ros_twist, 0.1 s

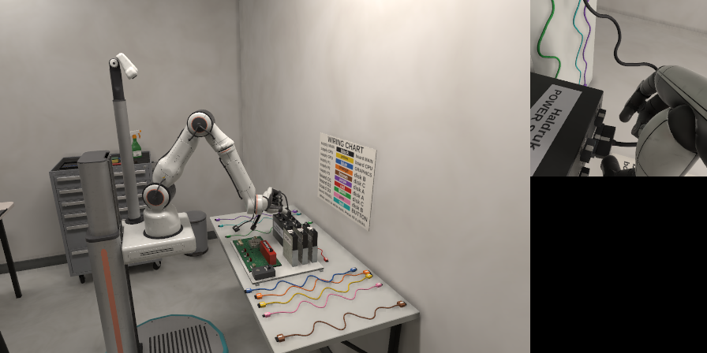R 659 26 166, 90 10 -42, -7 99 9, 36, tips 21 27 164, 21 106 165, 9 62 105, -14 57 94, -30 55 85. Base. Camera 36 -1400 814, 33 90 -29, 94 -34 -1

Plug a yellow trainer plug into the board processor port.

twist: {linear: {x: -0.020, y: -0.003, z: 0.033}, angular: {x: -0.03, y: -0.05, z: 0.00}}
gripper: {position: 0.034}
thumb: {thumb_x: 0.010, thumb_y: 0.039, thumb_z: -0.044}
index: {index_x: 0.008, index_y: -0.032, index_z: -0.053}
middle: {middle_x: 0.000, middle_y: 0.000, middle_z: 0.000}
ring: {ring_x: 0.000, ring_y: 0.000, ring_z: 0.000}
little: {little_x: 0.000, little_y: 0.000, little_z: 0.000}
cmd_vel: {linear: {x: 0.000, y: 0.000}, angular: {z: 0.00}}
